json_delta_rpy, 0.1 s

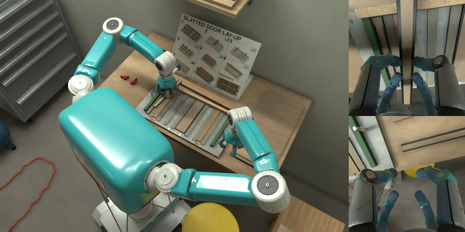R 362 -292 934, 0 -1 -100, -71 -70 1, 45, tips 0 -29 123, 29 0 123, 0 29 123, -29 0 123. L 381 119 892, 1 0 -100, 79 -62 0, 27, tips 0 20 121, 20 0 121, 0 -20 121, -21 0 121. Base. Camera -163 -552 2005, 36 41 -84, 73 -69 -3

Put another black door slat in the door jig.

{"left": {"position": {"x": -5.0, "y": -10.5, "z": -9.2}, "rotation": {"roll": 0.1, "pitch": 0.0, "yaw": 1.7}, "grip": 0.10}}
